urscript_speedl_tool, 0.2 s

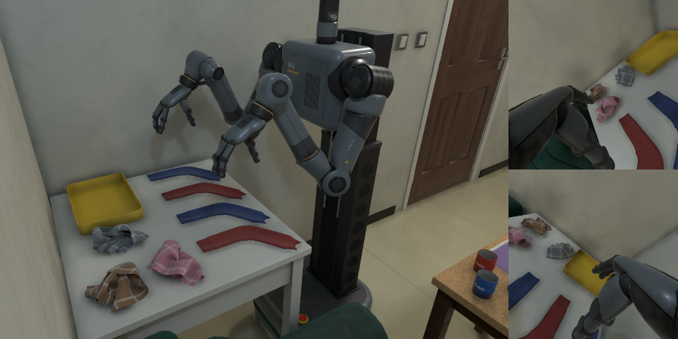R -260 432 1165, 0 100 0, -86 0 -51, 96, tips 17 -13 122, 29 106 123, 6 107 125, -18 107 121. L -44 431 877, 0 100 0, 86 0 51, 96, tips 17 13 122, 29 -106 123, 6 -107 125, -18 -107 121. Base. Camera 1477, 0 46 89, 100 0 0

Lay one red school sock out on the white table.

speedl(in_tool([0.032, 0.015, 0.028, 0.00, 0.00, 0.00]), a=5) # right
rq_move(0) # right
set_thumb([0.000, 0.005, 0.000]) # right
set_index([0.000, -0.005, 0.000]) # right
set_middle([0.000, -0.005, 0.000]) # right
set_ring([0.000, -0.005, 0.000]) # right
speedl(in_tool([-0.012, -0.001, 0.029, 0.00, 0.00, 0.09]), a=5) # left
rq_move(0) # left
set_thumb([0.000, -0.005, 0.000]) # left
set_index([0.000, 0.005, 0.000]) # left
set_middle([0.000, 0.005, 0.000]) # left
set_ring([0.000, 0.005, 0.000]) # left
set_base([0.000, 0.000, 0.00])
